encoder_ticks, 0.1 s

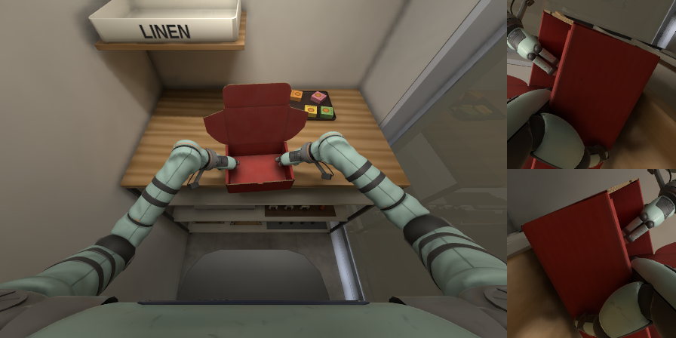R joints 31 38 -32 103 81 -70 -44, 483 -118 856, 46 3 -89, -7 100 0, 4, tips 11 31 104, 19 47 104, 4 48 104. L joints 23 23 -24 109 65 -83 -31, 465 89 856, 46 6 -89, -9 100 2, 5, tips 11 -30 104, 17 -47 104, 4 -48 104. Torso joints 276. Base. Head 0 52. Camera 113 -1 1390, 54 0 -84, 0 -100 0
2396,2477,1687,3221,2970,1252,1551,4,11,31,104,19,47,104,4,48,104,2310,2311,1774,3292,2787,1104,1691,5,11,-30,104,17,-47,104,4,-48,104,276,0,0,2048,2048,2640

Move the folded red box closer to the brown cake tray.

2418,2445,1675,3199,2924,1255,1594,0,14,50,96,17,36,100,4,47,103,2342,2335,1791,3236,2854,1125,1622,0,14,-47,96,17,-40,100,4,-44,103,276,0,0,2048,2049,2640
